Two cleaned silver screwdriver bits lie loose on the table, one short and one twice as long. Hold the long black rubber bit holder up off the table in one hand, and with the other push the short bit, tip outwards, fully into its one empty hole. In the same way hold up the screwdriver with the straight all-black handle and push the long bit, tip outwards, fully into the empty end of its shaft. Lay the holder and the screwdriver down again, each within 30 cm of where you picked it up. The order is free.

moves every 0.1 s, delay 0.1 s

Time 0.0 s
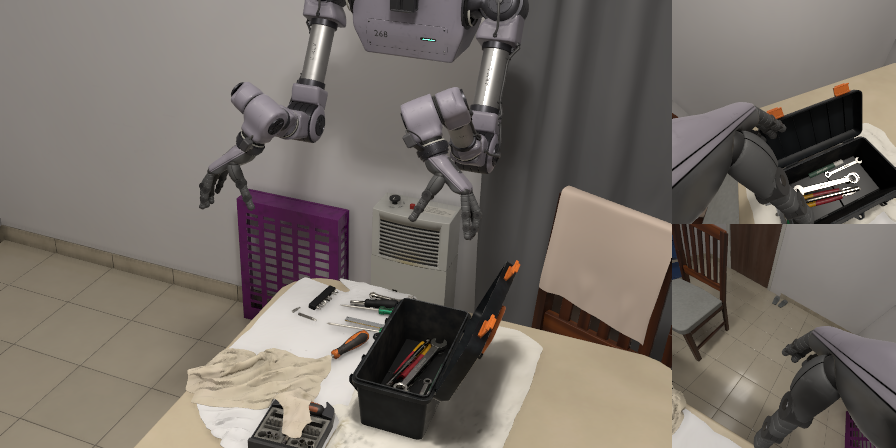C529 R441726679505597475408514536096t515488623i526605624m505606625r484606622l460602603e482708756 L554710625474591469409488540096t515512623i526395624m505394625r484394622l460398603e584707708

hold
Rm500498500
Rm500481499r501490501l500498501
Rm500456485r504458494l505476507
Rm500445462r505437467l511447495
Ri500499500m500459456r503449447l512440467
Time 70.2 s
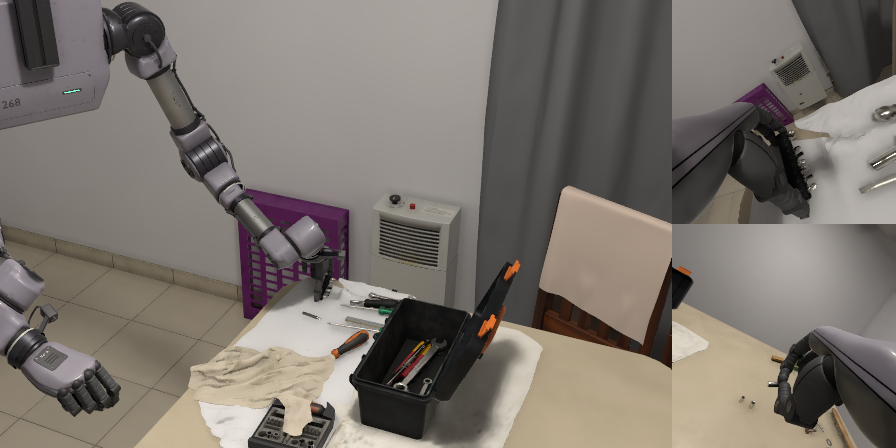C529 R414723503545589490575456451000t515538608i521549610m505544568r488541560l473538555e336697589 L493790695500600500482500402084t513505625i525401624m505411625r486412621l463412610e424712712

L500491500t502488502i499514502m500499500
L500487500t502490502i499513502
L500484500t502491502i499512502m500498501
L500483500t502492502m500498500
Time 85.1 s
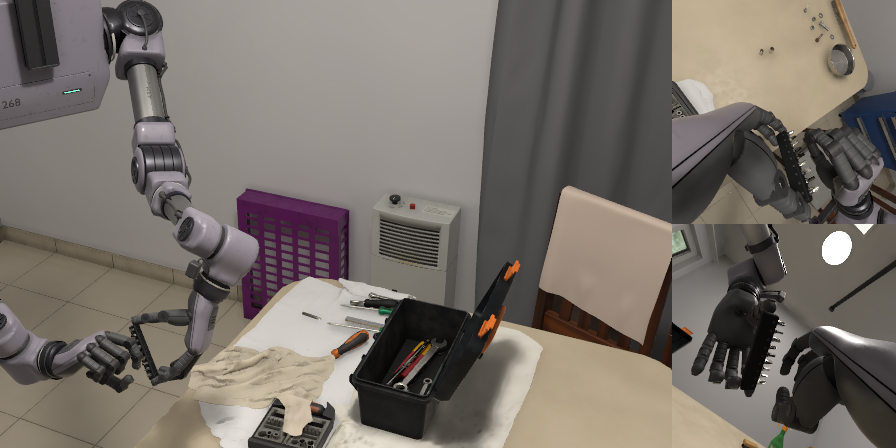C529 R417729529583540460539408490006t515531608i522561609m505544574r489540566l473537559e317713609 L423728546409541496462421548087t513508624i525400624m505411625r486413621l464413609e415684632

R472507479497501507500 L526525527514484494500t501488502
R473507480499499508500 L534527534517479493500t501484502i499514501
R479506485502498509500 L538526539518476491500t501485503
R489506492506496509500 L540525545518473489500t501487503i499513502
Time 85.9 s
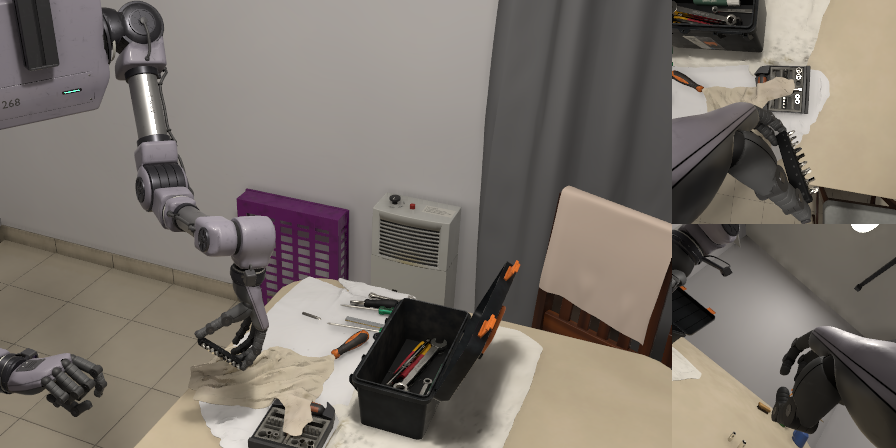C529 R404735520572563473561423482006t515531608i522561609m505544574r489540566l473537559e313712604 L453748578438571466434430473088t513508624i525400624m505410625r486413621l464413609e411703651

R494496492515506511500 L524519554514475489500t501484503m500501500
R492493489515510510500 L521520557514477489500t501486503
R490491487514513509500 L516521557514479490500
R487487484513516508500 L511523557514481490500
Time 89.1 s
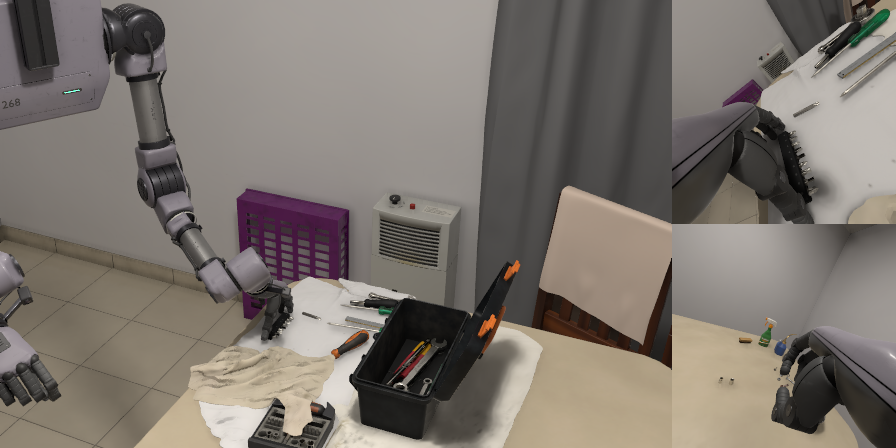C529 R391723507544587480549458424006t515531608i522561609m505544574r489540566l473537559e324710605 L467790655499600497468497405096t514519619i526391622m505393624r484395621l461401605e403717686

Ll499497498
Lt500498501
Lt500498501
hold
Ll499496498
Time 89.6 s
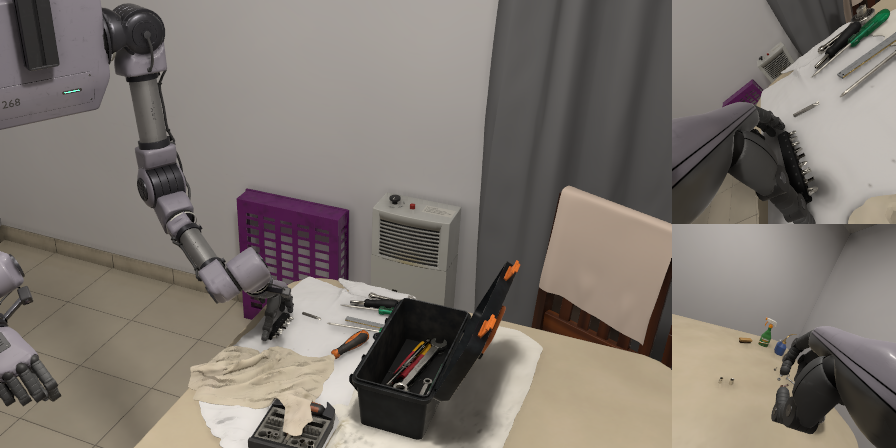C529 R391723507544587480549458424006t515531608i522561609m505544574r489540566l473537559e324710605 L467790655499600497468497405096t515517621i526391622m505390624r484391620l461401605e403717686

Lt500499500
Ll499497498
Ll499498498
Ll499497498
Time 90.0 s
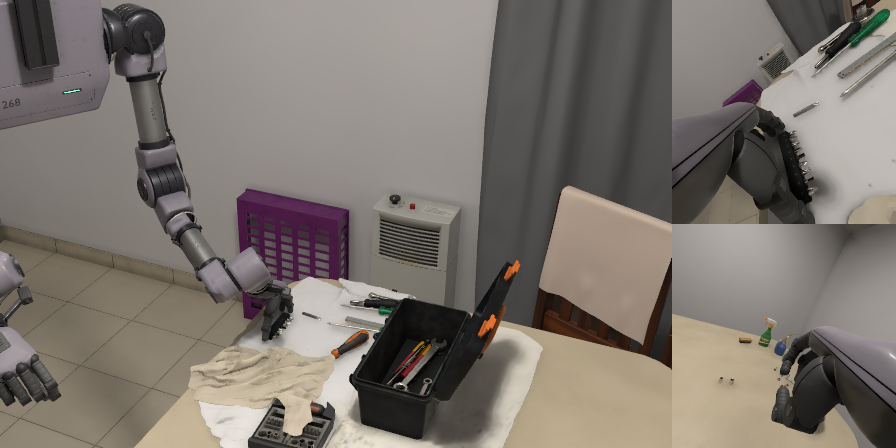C529 R391723507544587480549458424006t515531608i522561609m505544574r489540566l473537559e324710605 L467790655499600497468497405096t515516621i526391622m505390624r484391620l460398603e403717686

hold
hold
R500507504501497503500t500499500i500502500 L500498500
R499515510502494506500 L500493500
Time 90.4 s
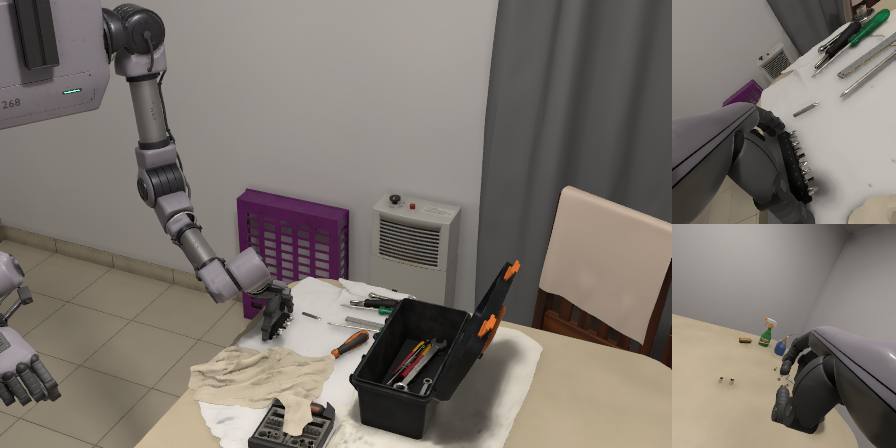C529 R391724508543588482551459425007t515531608i522562609m505544574r489540566l473537559e324710605 L467789655499600497468497405096t515516621i526391622m505390624r484391620l460395601e403717686

R498525518503489511500 L500484499
R498534526504484514500 L500477498499501500500
R497540533505479516500 L502471491496505502500
R494542539506475517500 L503469483494510503500
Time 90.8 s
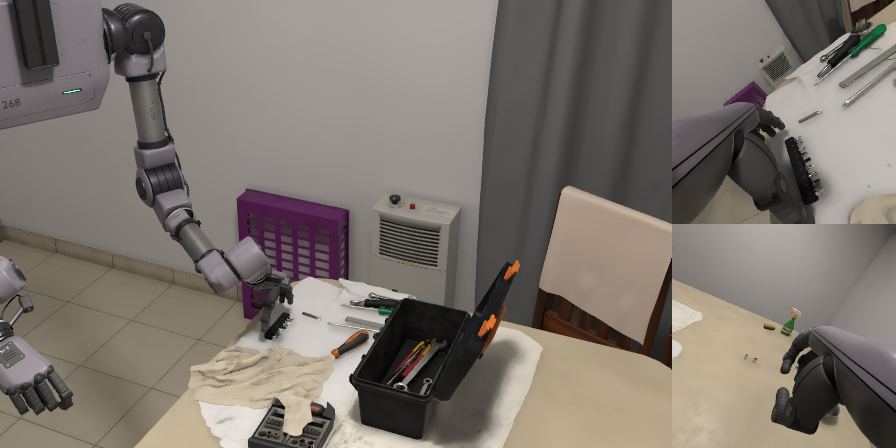C529 R389738519528596495574475437008t515530608i522563609m505544574r489540566l473537559e323711607 L467780653498600495465494406096t515516621i526391622m505390624r484391620l460395601e402718688

R492540543506472517500 L505471472490518504500
R490538546507470515500 L506476463487524505500
R489533547507468512500 L507480458486527505500
R488529548507466509500 L508480455485530503500
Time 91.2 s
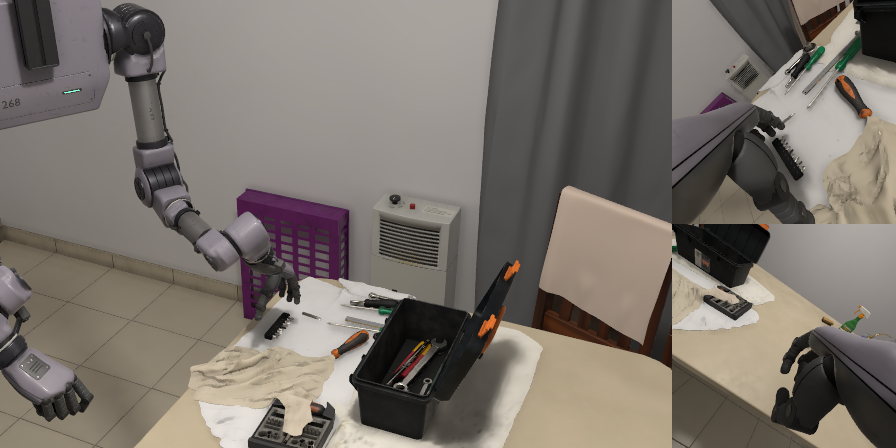C529 R384755539505599510597498475008t515530608i522563609m505544574r489540566l473537559e323712610 L469769638487597480438476425096t515516621i526391622m505390624r484391620l460395601e402717687

R486525548508465506500 L507478454485532501500
R485520546508466503500 L506479456486532499500
R485516543508467501500 L506477455486533497500
R487512537508471499500 L506476457487532494500
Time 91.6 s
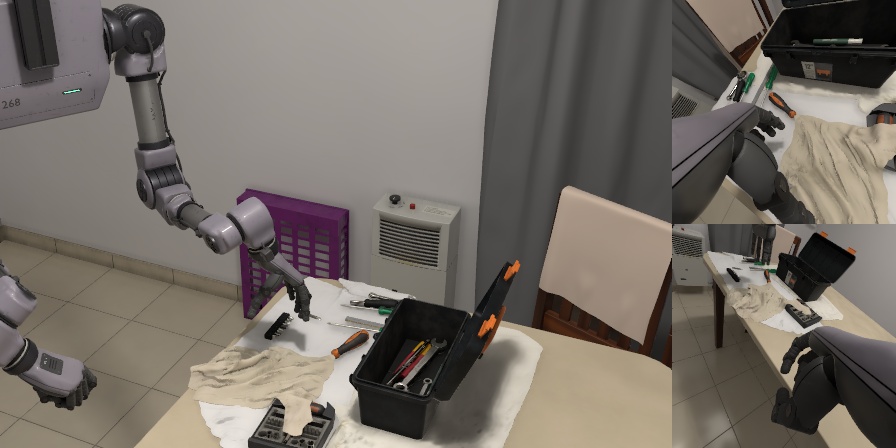C529 R377764560491598519597504526008t515530608i522563609m505544574r489540566l473537559e323713612 L472759618475592470411465470096t515516621i526391622m505390624r484391620l460395601e404717683

R491507526506479499500 L505475459488531492500
R493504517504486499500 L505474458488532490500
R497502508 L506474459489531488500
R499501502501498500500 L506473459489530486500
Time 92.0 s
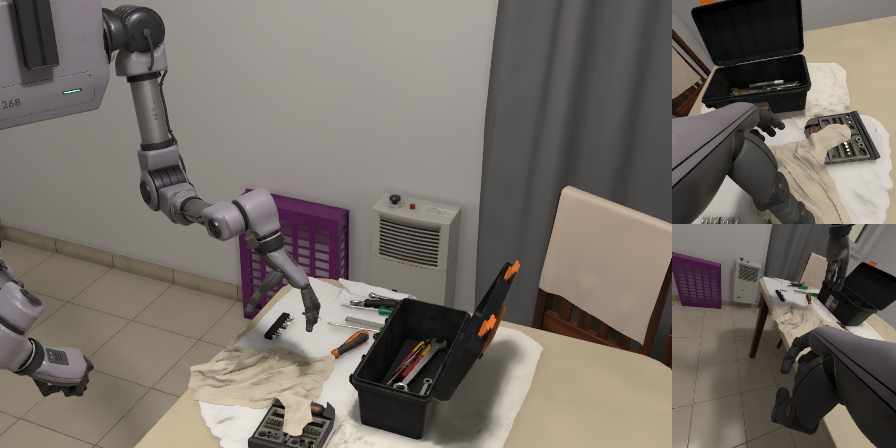C529 R374766568488597522589500547008t515530608i522563609m505544574r489540566l473537559e324713614 L474748600473591468404478519096t515516621i526391622m505390624r484391620l460395601e407715678

L506472460489529484500
L507471461489528481500
L508471463489525480500
L508471463489524478500
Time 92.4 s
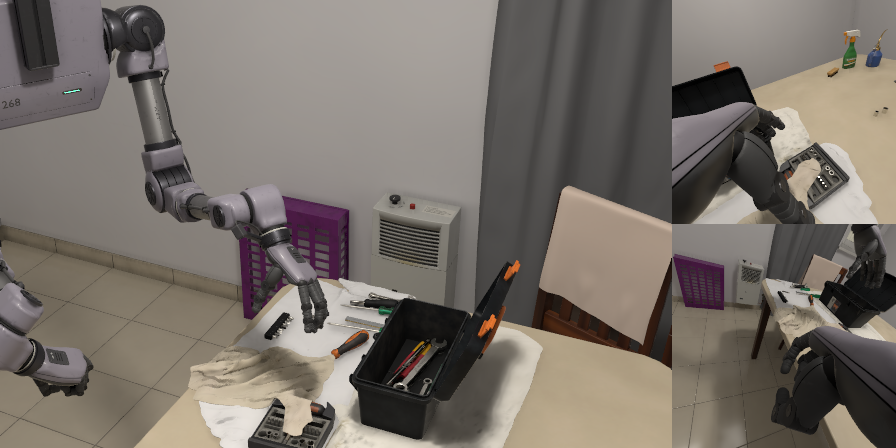C529 R374766568488597523588500547008t515530608i522563609m505544574r489540566l473537559e324713613 L477736583483591463419509559096t515516621i526391622m505390624r484391620l460395601e411713673

L509471466489521478500
L509473471490517480500
L507480480493512485500
L504488487495507490500
